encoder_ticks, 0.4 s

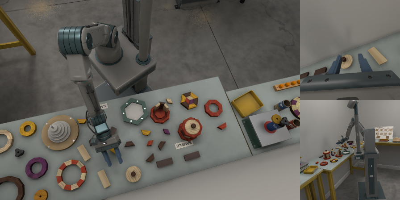R joints -40 37 12 119 -31 -39 -150, 392 526 115, 24 86 -45, 84 -41 -36, 46. Torso joints 545. Base. Camera 364 645 1097, -28 -24 -93, -77 63 6
1594,2471,2187,3404,1700,1608,341,46,545,0,0,2048

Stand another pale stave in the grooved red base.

1676,2546,2161,3276,1377,1687,294,46,544,0,0,2048
